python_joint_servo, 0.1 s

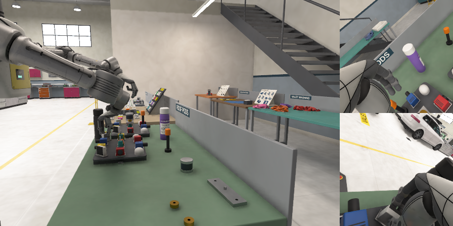R joints 65 12 -78 92 92 -59 -49, 433 183 64, -1 1 -100, -67 75 2, 11, tips 16 34 134, 25 61 135, 7 60 135, -11 46 60. L joints 50 92 -62 124 67 -42 36, 586 391 258, 0 0 -100, -94 35 0, 45, tips 14 -20 134, 26 -81 136, 7 -82 136, -11 -43 71. Torso joints 763. Base. Camera 422 -1015 349, 30 94 -15, 95 -30 -1
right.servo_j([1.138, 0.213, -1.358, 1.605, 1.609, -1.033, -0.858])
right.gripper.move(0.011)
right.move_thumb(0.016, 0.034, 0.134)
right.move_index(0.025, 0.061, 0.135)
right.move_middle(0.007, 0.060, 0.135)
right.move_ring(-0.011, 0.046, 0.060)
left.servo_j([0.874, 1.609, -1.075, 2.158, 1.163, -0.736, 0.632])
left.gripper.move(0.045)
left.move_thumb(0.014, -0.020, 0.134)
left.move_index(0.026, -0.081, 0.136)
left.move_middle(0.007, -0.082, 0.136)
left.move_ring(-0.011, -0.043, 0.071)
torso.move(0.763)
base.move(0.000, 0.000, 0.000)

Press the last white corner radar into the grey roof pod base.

right.servo_j([1.149, 0.221, -1.367, 1.616, 1.620, -1.022, -0.850])
right.gripper.move(0.000)
right.move_thumb(0.021, 0.076, 0.114)
right.move_index(0.022, 0.041, 0.126)
right.move_middle(0.005, 0.039, 0.124)
left.servo_j([0.876, 1.613, -1.073, 2.164, 1.165, -0.739, 0.635])
left.move_thumb(0.013, -0.020, 0.135)
left.move_index(0.026, -0.082, 0.136)
left.move_middle(0.008, -0.082, 0.135)
left.move_ring(-0.011, -0.044, 0.070)
torso.move(0.762)
